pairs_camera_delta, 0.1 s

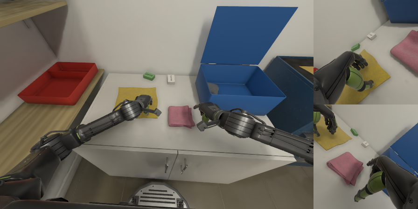R 204 63 572, -5 47 88, -16 -87 46, 68, tips 15 -10 124, 15 103 125, 6 44 75, -10 40 67, -21 39 60. L -46 22 668, 11 45 88, -18 88 -43, 47, tips 16 -16 125, 21 -78 126, 4 -78 126, -12 -78 122, -28 -80 109. Base. Head 3 49. Camera 582, 0 -66 -75

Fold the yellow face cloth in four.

R: position x=-26 y=-3 z=+10 rotation rx=-1.1 ry=-0.4 rz=+0.4 grip=-4 thumb thumb_x=+0 thumb_y=+3 thumb_z=+1 index index_x=-1 index_y=-2 index_z=+1 middle middle_x=+0 middle_y=+0 middle_z=+0 ring ring_x=+1 ring_y=+1 ring_z=+0 little little_x=+0 little_y=+0 little_z=+1 | L: position x=-28 y=-3 z=-5 rotation rx=-1.6 ry=-0.7 rz=+0.0 grip=+8 thumb thumb_x=-1 thumb_y=+5 thumb_z=+0 index index_x=+0 index_y=-3 index_z=+0 middle middle_x=+0 middle_y=-5 middle_z=+0 ring ring_x=+0 ring_y=-5 ring_z=+0 little little_x=+0 little_y=-5 little_z=+0 | base forward=+0 left=+0 turn_left=+0.0 | head pan=-0.1 tilt=+0.0
